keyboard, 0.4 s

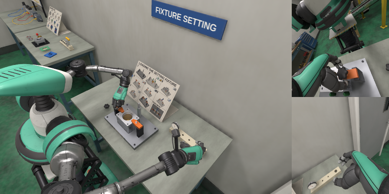R 203 676 412, 10 64 76, 99 -1 -12, 44, tips 15 17 124, 24 76 125, 7 77 125, -10 40 66, -21 39 59. L -178 807 789, 0 100 1, 49 -1 87, 49, tips 16 -15 125, 24 -79 126, 6 -79 126, -10 -40 64, -21 -39 59. Base. Camera 963, 0 68 73, 100 0 0

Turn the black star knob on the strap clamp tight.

L> a1 r1 q45 x1 ring 0 0 1
